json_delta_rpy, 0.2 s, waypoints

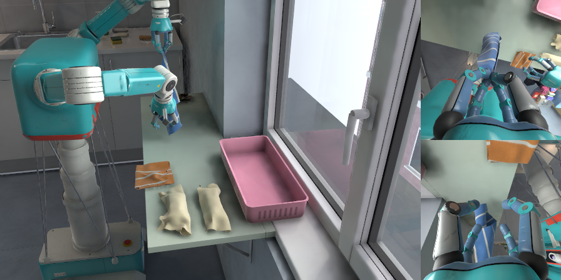R 389 -237 192, -2 50 -87, -72 59 35, 55, tips 0 -34 123, 34 0 124, 0 34 123, -34 0 123. L 403 -39 387, -1 0 -100, 88 -47 -1, 0, tips 0 3 121, 9 0 122, 0 -5 123, -6 0 124. Base. Camera 376 -1494 768, 12 88 -47, 99 -15 -1

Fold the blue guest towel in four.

{"right": {"thumb": {"thumb_x": 0.0, "thumb_y": 0.0, "thumb_z": 0.8}, "index": {"index_x": -0.1, "index_y": 0.0, "index_z": 0.1}, "middle": {"middle_x": 0.0, "middle_y": -0.1, "middle_z": 0.1}, "ring": {"ring_x": 0.4, "ring_y": 0.0, "ring_z": -0.2}}, "left": {"position": {"x": 0.0, "y": 0.0, "z": 0.1}, "thumb": {"thumb_x": 0.0, "thumb_y": -18.8, "thumb_z": -14.3}, "index": {"index_x": -28.0, "index_y": 0.0, "index_z": -22.0}, "middle": {"middle_x": 0.0, "middle_y": 29.8, "middle_z": -26.5}, "ring": {"ring_x": 32.2, "ring_y": 0.0, "ring_z": -27.3}}, "base": {"forward": -0.2, "left": 0.0, "turn_left": 0.0}}
